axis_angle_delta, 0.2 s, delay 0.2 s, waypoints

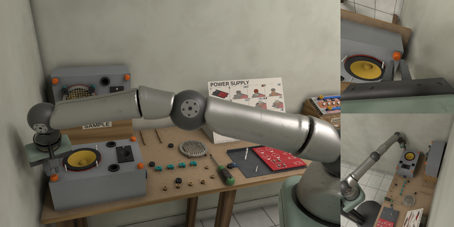R 813 118 154, 25 -19 -95, 60 80 0, 15. Base. Camera 295 597 670, 26 -85 -45, -95 -31 4

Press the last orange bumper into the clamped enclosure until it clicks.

position: -0.1 0.1 -1.4; rotation: -0.29 -0.14 0.95 0.4; gripper: 0.0
base: 0.0 0.0 0.0
